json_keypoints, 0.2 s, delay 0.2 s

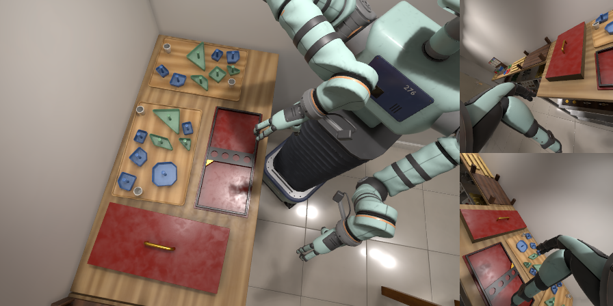R 440 -102 437, 0 0 -100, 83 -56 0, 81, tips 13 -10 103, 18 89 104, 3 90 105. L 514 173 269, 0 0 -100, -100 0 0, 81, tips 13 10 103, 18 -89 104, 3 -90 105. Base. Camera 692 -16 978, -22 -22 -95, -76 65 3
{"right": {"points": [439.7, -102.6, 556.6, 398.3, -73.7, 436.6, 481.3, -130.5, 436.5], "thumb": [12.7, -10.4, 103.3], "index": [17.8, 89.0, 104.3], "middle": [3.4, 89.7, 105.3]}, "left": {"points": [514.1, 172.8, 389.3, 463.5, 172.8, 269.5, 564.1, 172.7, 269.2], "thumb": [12.7, 10.3, 103.3], "index": [17.8, -89.0, 104.3], "middle": [3.5, -89.5, 105.3]}, "base": [0.0, 0.0, 0.000]}

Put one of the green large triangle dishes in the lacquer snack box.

{"right": {"points": [445.2, -118.4, 521.8, 399.0, -98.2, 401.8, 491.4, -138.0, 401.7], "thumb": [12.6, -10.3, 103.3], "middle": [3.4, 89.6, 105.3]}, "left": {"points": [514.1, 173.2, 389.3, 463.6, 173.2, 269.4, 564.2, 173.1, 269.2]}}
